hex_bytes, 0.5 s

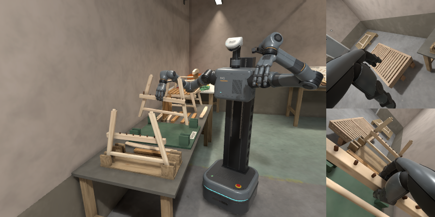R -24 368 1587, -7 100 1, -33 -1 -94, 19, tips 17 27 124, 25 63 125, 6 63 124, -14 63 121. L 480 154 965, 0 100 0, 63 0 78, 96, tips 17 13 122, 29 -106 123, 6 -107 125, -18 -107 121. Base. Camera 703, -1 27 96, 100 4 0

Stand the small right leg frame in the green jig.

7E52297E980C79B80DF37800800800800800800800800800800800800800800800800800800000800800800800800800800800800800800800800800800
